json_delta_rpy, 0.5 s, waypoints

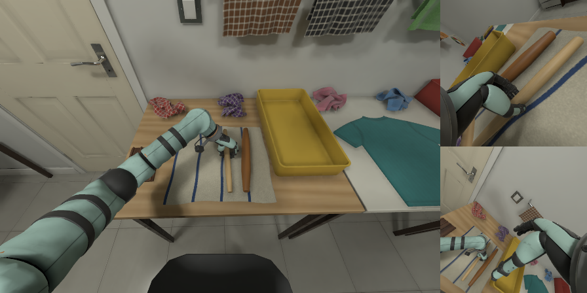R 404 43 550, 0 0 -100, 100 0 0, 81, tips 13 -10 103, 18 89 104, 3 90 105. L 523 -30 18, 0 0 -100, -1 100 0, 19, tips 14 -22 105, 19 -54 105, 3 -54 106. Base. Head 0 43. Camera 152 0 542, 62 0 -78, 0 -100 0

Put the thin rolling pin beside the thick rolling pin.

{"right": {"position": {"x": 0.0, "y": -0.1, "z": 0.0}}, "left": {"position": {"x": -0.6, "y": -1.6, "z": 0.6}, "rotation": {"roll": 0.0, "pitch": 0.1, "yaw": 5.4}, "grip": 0.06, "thumb": {"thumb_x": 1.1, "thumb_y": -10.9, "thumb_z": -2.1}, "index": {"index_x": -0.8, "index_y": 8.7, "index_z": -2.8}, "middle": {"middle_x": 0.2, "middle_y": 2.5, "middle_z": -0.9}}, "base": {"forward": -0.1, "left": 0.0, "turn_left": 0.0}}
